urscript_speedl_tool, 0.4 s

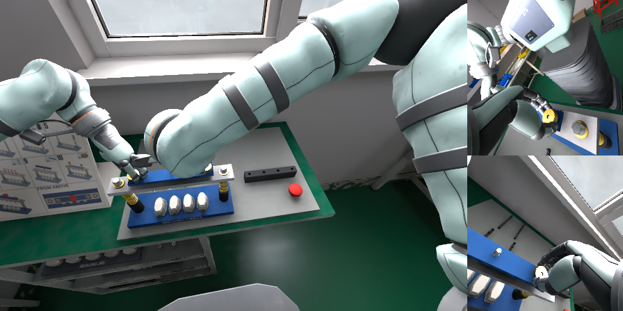R -60 346 266, 1 100 0, 13 -1 99, 19, tips 13 23 104, 20 53 105, 5 56 105. L -221 347 239, 0 100 0, -89 0 46, 20, tips 13 -24 104, 20 -56 105, 5 -56 105. Base. Head -9 41. Camera 549, 2 76 65, 100 -2 0

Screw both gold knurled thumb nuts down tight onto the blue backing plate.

speedl(in_tool([-0.003, -0.001, 0.002, 0.00, 0.00, -0.24]), a=5) # right
rq_move(184) # right
set_thumb([0.000, -0.032, 0.008]) # right
set_index([0.002, 0.009, 0.002]) # right
set_middle([0.000, 0.016, 0.005]) # right
speedl(in_tool([0.000, -0.001, 0.001, 0.00, 0.00, -0.23]), a=5) # left
rq_move(181) # left
set_thumb([-0.002, 0.028, 0.006]) # left
set_index([0.002, -0.021, 0.004]) # left
set_middle([0.000, -0.020, 0.005]) # left
set_base([0.000, 0.000, 0.000])
set_head([0.00, 0.00])
